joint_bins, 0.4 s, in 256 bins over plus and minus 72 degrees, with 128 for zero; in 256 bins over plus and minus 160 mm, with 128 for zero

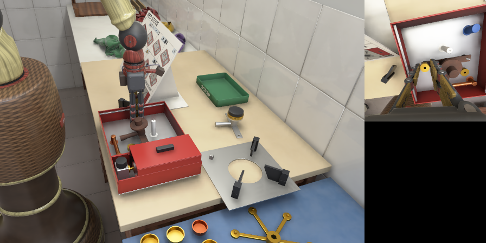R joints 12 9 42 104 0 25 162, 471 -93 56, -1 0 -100, 9 -100 0, 30. Torso joints 250. Base. Camera 473 -925 632, 15 80 -58, 99 -15 5

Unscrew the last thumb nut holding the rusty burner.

128 128 128 128 128 128 131 41 128 128 128 128
